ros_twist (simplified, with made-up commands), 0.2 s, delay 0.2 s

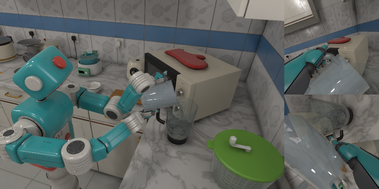R 385 207 237, -7 92 38, 28 38 -88, 12, tips 45 58 57, 20 77 77, 3 82 82, -12 76 78, -28 65 67. L 440 236 325, 55 45 -71, 28 -89 -35, 0, tips 36 -66 51, 15 -28 39, 4 -29 34, -8 -27 30, -19 -28 38. Camera 544 -431 701, -24 81 -54, 95 30 2

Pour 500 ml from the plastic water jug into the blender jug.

right_twist: {linear: {x: 0.000, y: 0.000, z: 0.000}, angular: {x: 0.00, y: 0.00, z: 0.00}}
right_gripper: {position: 0.012}
right_thumb: {thumb_x: 0.000, thumb_y: 0.000, thumb_z: 0.000}
right_index: {index_x: 0.000, index_y: 0.000, index_z: 0.000}
right_middle: {middle_x: 0.000, middle_y: 0.000, middle_z: 0.000}
right_ring: {ring_x: -0.006, ring_y: 0.006, ring_z: 0.003}
right_little: {little_x: 0.000, little_y: 0.000, little_z: 0.000}
left_twist: {linear: {x: 0.000, y: 0.000, z: 0.000}, angular: {x: 0.00, y: 0.00, z: 0.00}}
left_gripper: {position: 0.000}
left_thumb: {thumb_x: 0.000, thumb_y: 0.000, thumb_z: 0.000}
left_index: {index_x: 0.000, index_y: 0.000, index_z: 0.000}
left_middle: {middle_x: 0.000, middle_y: 0.000, middle_z: 0.000}
left_ring: {ring_x: 0.000, ring_y: 0.000, ring_z: 0.000}
left_little: {little_x: 0.000, little_y: 0.000, little_z: 0.000}
